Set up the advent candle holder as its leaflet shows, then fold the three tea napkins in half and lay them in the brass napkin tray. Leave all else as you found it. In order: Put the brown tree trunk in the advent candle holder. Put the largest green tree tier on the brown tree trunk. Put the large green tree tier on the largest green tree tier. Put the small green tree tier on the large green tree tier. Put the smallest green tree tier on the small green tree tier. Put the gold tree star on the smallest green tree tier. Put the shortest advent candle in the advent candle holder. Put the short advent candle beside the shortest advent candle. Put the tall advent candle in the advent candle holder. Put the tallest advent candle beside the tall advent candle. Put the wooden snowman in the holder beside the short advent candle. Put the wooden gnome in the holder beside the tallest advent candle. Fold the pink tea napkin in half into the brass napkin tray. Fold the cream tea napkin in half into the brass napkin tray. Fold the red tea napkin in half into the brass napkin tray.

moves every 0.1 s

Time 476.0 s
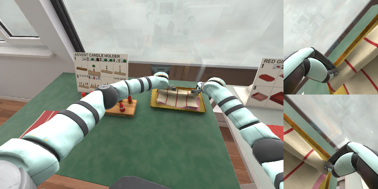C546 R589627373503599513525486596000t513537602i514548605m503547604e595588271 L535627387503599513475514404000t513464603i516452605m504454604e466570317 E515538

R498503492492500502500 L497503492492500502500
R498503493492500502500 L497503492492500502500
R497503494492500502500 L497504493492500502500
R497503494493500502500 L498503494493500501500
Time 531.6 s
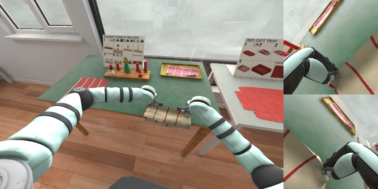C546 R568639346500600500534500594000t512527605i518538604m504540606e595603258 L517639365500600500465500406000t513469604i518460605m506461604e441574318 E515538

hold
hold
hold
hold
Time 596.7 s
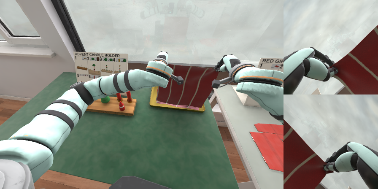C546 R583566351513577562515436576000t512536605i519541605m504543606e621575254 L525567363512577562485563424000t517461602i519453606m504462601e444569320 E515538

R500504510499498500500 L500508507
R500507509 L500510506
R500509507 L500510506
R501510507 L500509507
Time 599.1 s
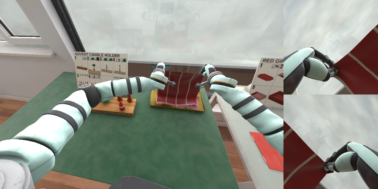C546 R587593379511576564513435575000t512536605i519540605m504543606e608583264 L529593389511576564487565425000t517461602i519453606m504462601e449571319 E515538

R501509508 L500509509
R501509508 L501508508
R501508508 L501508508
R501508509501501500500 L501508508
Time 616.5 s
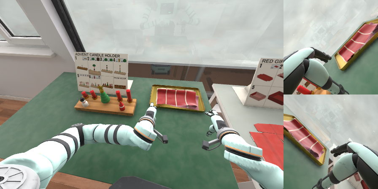C546 R577617313509591540521459589080t513489603i518589604m504589605e617602220 L513617326509591540480541411081t512510603i518414605m503411605e432606298 E515538

hold
hold
hold
hold
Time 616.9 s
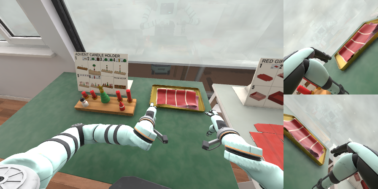C546 R577617313509591540521459589080t513490603i518589604m504589605e617602220 L513617326509591540480541411081t512510603i518414605m503411605e432606298 E515538

hold
hold
hold
hold
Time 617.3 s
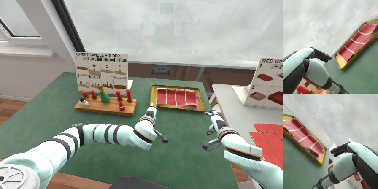C546 R577617313509591540521459589080t513490603i518589604m504589605e617602220 L513617326509591540480541411081t512510603i518414605m503411605e432606298 E515538

done
